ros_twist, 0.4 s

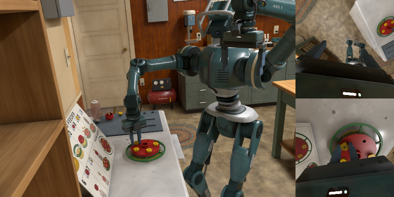R 550 -147 53, 0 0 -100, -94 34 0, 24. L 435 318 443, 0 0 -100, 0 -100 0, 110. Base. Camera 1187 715 653, -61 -72 -34, -74 67 -8

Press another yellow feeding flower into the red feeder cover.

right_twist: {linear: {x: 0.002, y: -0.002, z: 0.014}, angular: {x: 0.00, y: 0.00, z: 0.00}}
right_gripper: {position: 0.000}
left_twist: {linear: {x: 0.000, y: 0.000, z: 0.000}, angular: {x: 0.00, y: 0.00, z: 0.00}}
left_gripper: {position: 0.110}
cmd_vel: {linear: {x: 0.000, y: 0.000}, angular: {z: 0.000}}
